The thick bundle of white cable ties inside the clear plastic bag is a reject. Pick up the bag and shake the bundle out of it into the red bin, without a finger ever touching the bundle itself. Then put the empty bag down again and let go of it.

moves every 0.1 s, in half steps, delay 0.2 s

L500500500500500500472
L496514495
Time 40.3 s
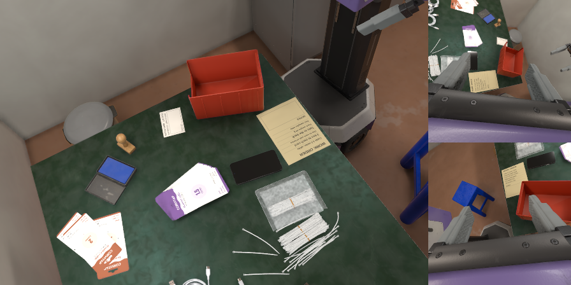C560 R495673476544564437411522460094e466652593 L546630390421561506490477597094e635664411

L491538486497498499500
L485568473497496497500
L480592464495492497500
L478606459494492496500
L476612457494492496500
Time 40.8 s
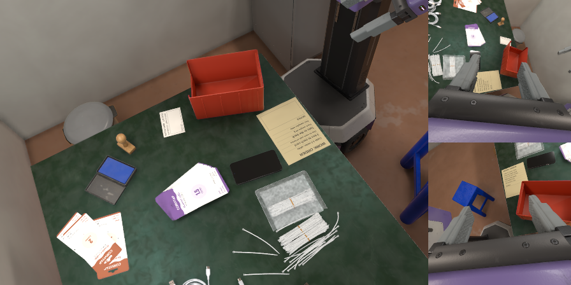C560 R495673476544564437411522460094e466652593 L544639387421561504488479597066e636667411

L476612457494492496500
L476612457492492496500
L475614455492492496500
L475614455492492496500
L475614455494492496500
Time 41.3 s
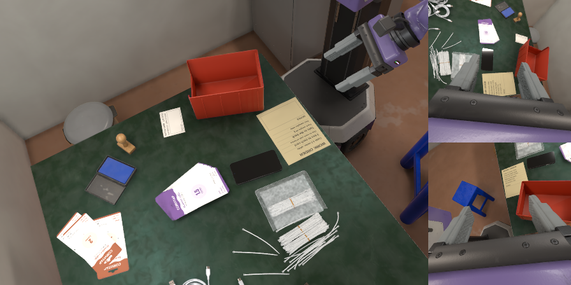C560 R495673476544564437411522460094e466652593 L539665377423564496481484597066e641677413

L476612457494492496500
L478612457494492496500
L477612455492492496500
L477612455492490496500
L475612455493490498500
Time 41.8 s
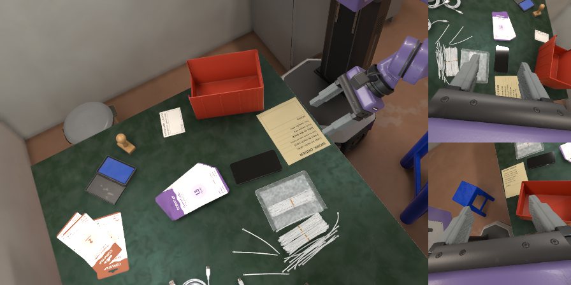C560 R495673476544564437411522460094e466652593 L533692367426566488475489596066e642681413

L475614455493492498500
L475612455492492496500
L473612456492492496500
L472612459494490496500
L470612459494492496500
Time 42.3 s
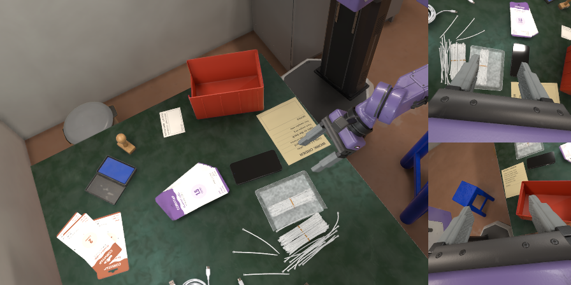C560 R495673476544564437411522461094e466652593 L527718356429567480469495595066e639680411

L469612462495494497500
L466610465496496499500
L462608468
L462592474
L467574481
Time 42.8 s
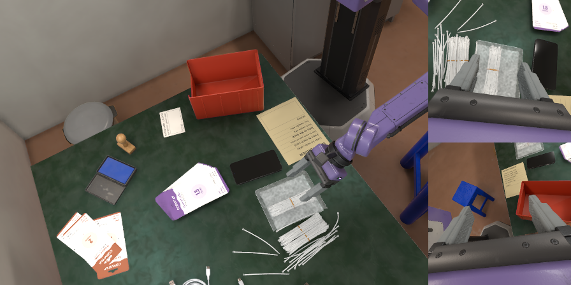C560 R495673476544564437411522461094e466652593 L520745348432568475465499593066e625677405

L477546488
hold
hold
hold
hold
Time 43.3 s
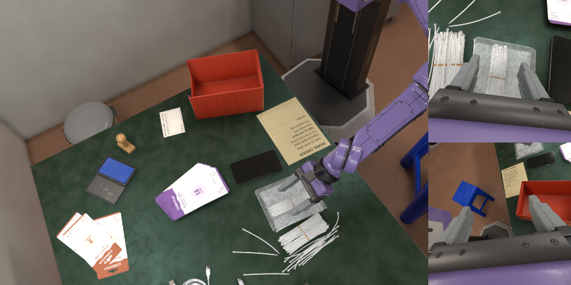C560 R495673476544564437411522460094e466652593 L514758344432568474464500593066e613682402

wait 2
L500502500
L500504500499498498500
L500508500
L500510500
L500512500
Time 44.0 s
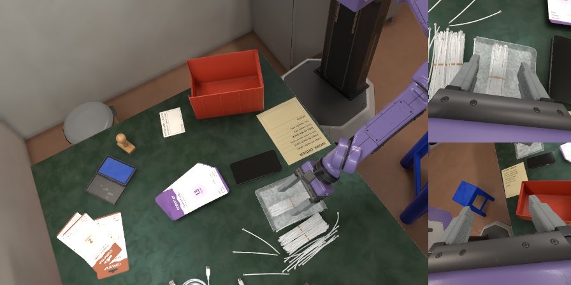C560 R495673476544564437411522460094e466652593 L514758344432568473464500593066e613682402

L502512499
L502512499501498497500
L502510499
L500510500
L500512500
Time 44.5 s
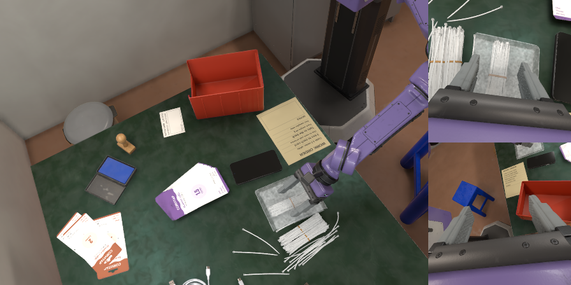C560 R495673476544564437411522460094e466652593 L515761344433569473463500593066e612683402

L500512500
L503512501499500498500
L503512501
L500510500501498497500
L500514500
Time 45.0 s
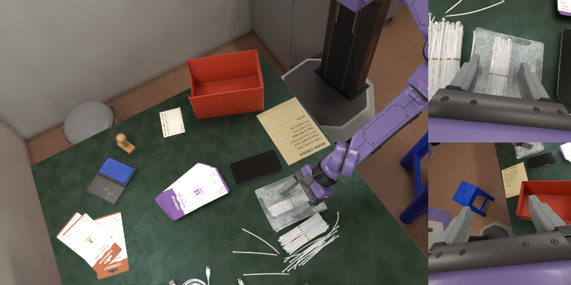C560 R495673476544564437411522460094e466652593 L515764344434570473462500593066e610684402

L500500500500500500500
hold
hold
hold
hold
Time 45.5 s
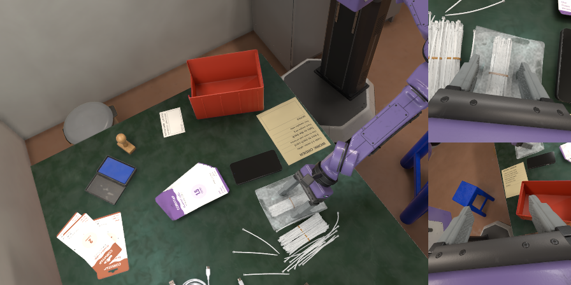C560 R495673476544564437411522460094e466652593 L515764344434570473462500593066e610684402

hold
L500500500501500497500
L500498500
hold
hold
hold
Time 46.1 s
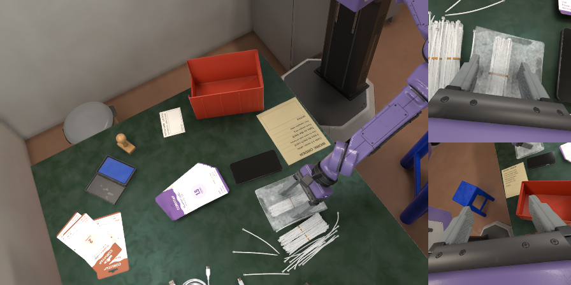C560 R495673476544564437411522460094e466652593 L515764344434571473462500593066e610683402

L503500501500500500490
L503500501500500500490
L504500501500500500490
L503500501500500500490
L503500503500500500490
L503500503500500500490
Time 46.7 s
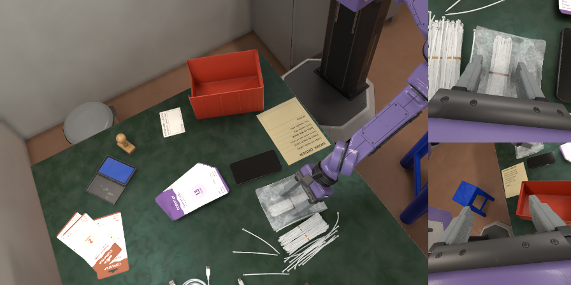C560 R495673476544564437411522460094e466652593 L515764344435571473462500593056e610683402

hold
hold
L500500500500500500490
L500500500500500500490
L500500500500500500496
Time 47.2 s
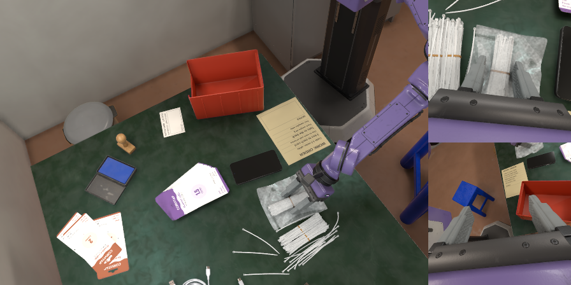C560 R495673476544564437411522460094e466652593 L516764345435571473462500593046e611683402

hold
hold
hold
L501484502
L499468503
L497446505
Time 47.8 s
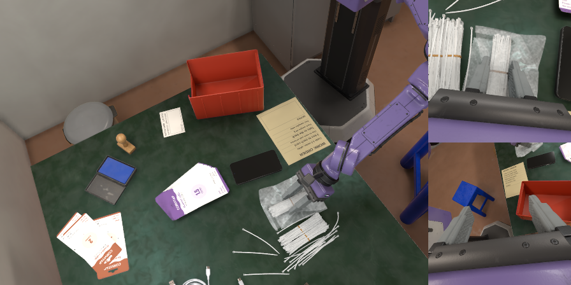C560 R495673476544564437411522460094e466652593 L516764345435571473462500593034e611683402

L497434509
L499430509
L498440507
L499464504
L499484503500500500500
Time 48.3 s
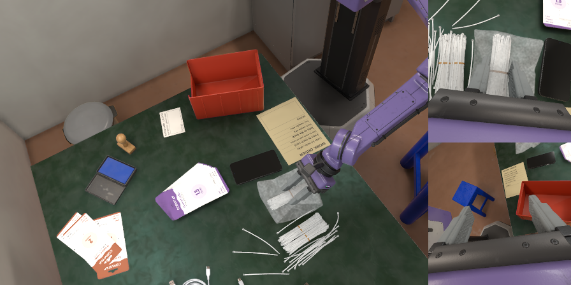C560 R495673476544564437411522460094e466652593 L515750346435571473462500592034e615677403

hold
hold
hold
hold
hold
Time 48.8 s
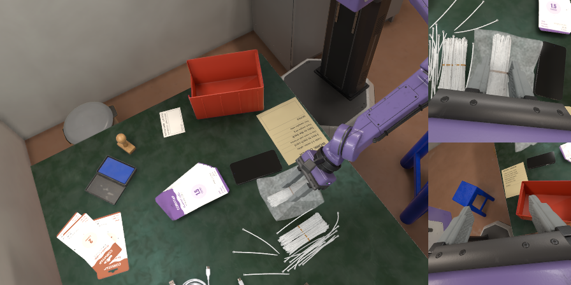C560 R495673476544564437411522460094e466652593 L515747346435571473462500592034e616675403

L500498500
L501484496507500502500
L502468493513500506500
L505452488520500508500
L506444487522500510500
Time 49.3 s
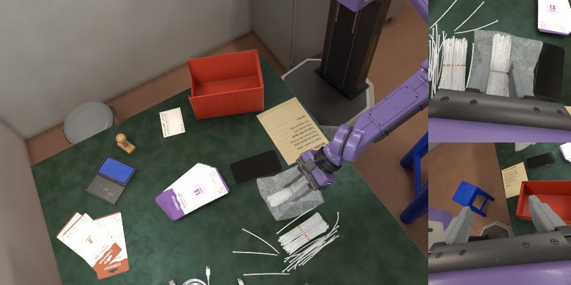C560 R495673476544564437411522460094e466652593 L515746346434571474462498592034e616676403

L506444486522500510500
L505452488520500508500
L502472493
L501488497505500503500
hold
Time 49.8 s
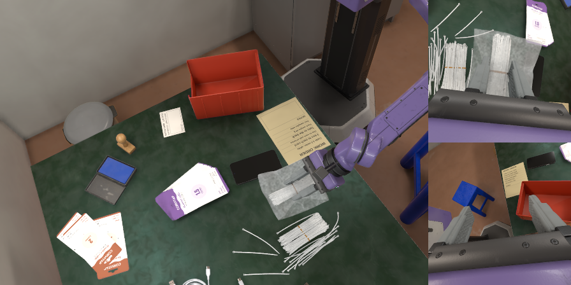C560 R495673476544564437411522460094e466652593 L517734343429569486462480591034e618676403

hold
hold
L489486518499502498500
L479470540496506495500
L466450565494508494500
L459442582493510492500
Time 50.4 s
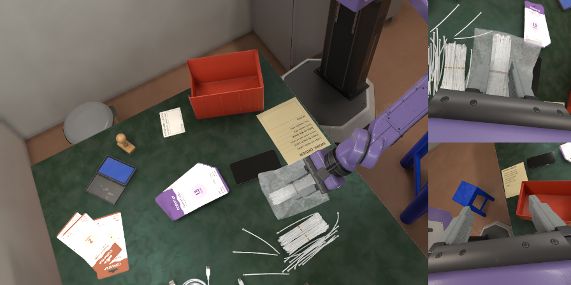C560 R495673476544564437411522460094e466652593 L516733344429569487463479590034e618676403

L454436591493510492500
L450438594493512490500
L449444596493512490500
L447454601493512490500
L448466605493510492500
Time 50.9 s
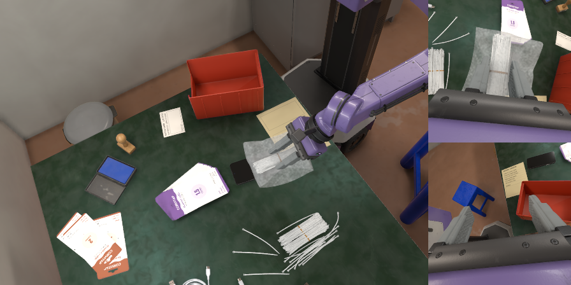C560 R495673476544564437411522460094e466652593 L507720362433573488469486594034e619669404

L446476608493512492500
L445486610493512492500
L443492611493512492500
L443498611493512492500
L443500611493512492500
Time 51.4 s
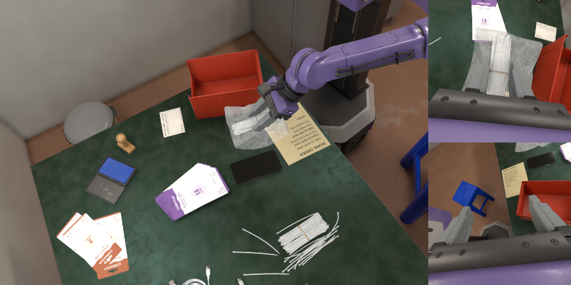C560 R495673476544564437411522460094e466652593 L494713386437577489477495597034e611660405

L445502610493512492500e423454523
L445502610493510490500e419454528
L445504610493510490500
L445508610493512492500
L445516608496510493500
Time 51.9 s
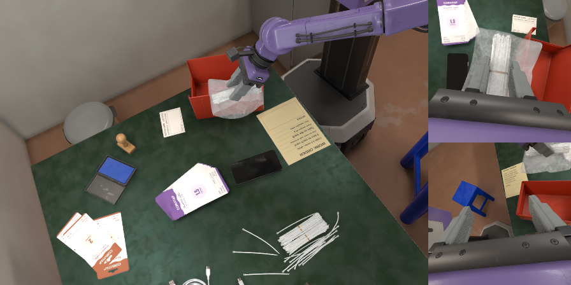C560 R495673476544564437411522460094e466652593 L481713412442581490485502599034e594650409

L447522603496508495500
L455524590
L466522570
L480512542
L493504517
